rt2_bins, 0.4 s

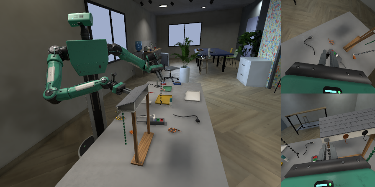R 633 183 1100, 68 68 -28, 71 -70 1, 13. L 527 479 1128, 67 4 -74, 6 -100 0, 14. Base. Camera 1486 -134 1433, -86 38 -35, 42 91 -5

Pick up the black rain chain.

0 128 128 128 128 128 128 180 128 128 128 128 128 128 238 128 128 128
